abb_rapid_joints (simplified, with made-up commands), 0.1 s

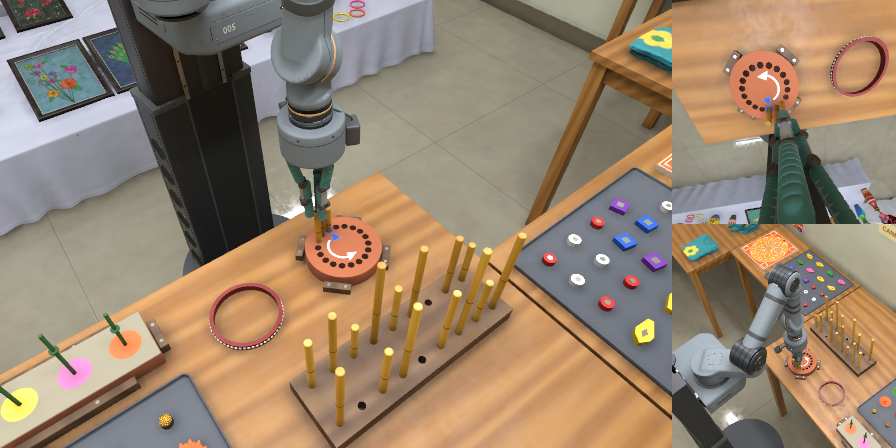R joints 46 -57 48 138 1 -7 -16, 417 -61 116, 1 0 -100, 49 -87 0, 11. Torso joints 863. Base. Camera 879 -428 752, -49 44 -75, 67 74 -1
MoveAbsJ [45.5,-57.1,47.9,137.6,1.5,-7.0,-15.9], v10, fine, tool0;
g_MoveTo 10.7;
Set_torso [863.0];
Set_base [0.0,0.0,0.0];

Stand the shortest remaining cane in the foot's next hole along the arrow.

MoveAbsJ [45.5,-57.2,47.9,137.6,1.8,-7.1,-16.2], v10, fine, tool0;
g_MoveTo 23.9;
Set_base [0.0,0.1,0.0];
